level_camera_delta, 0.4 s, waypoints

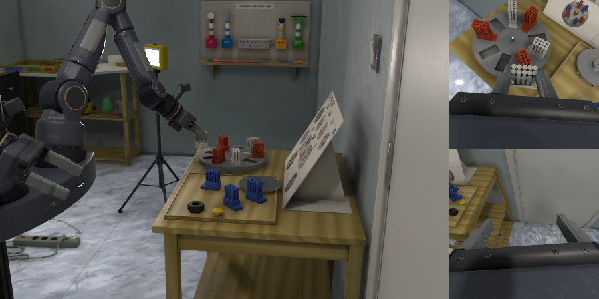R -293 343 892, 86 50 6, 7 0 -100, 110. L -79 457 1624, 65 67 37, 49 0 -87, 40. Base. Camera 591, 0 30 95, 100 0 0

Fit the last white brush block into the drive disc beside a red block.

R500500500 L525507616500448500461 B500500500
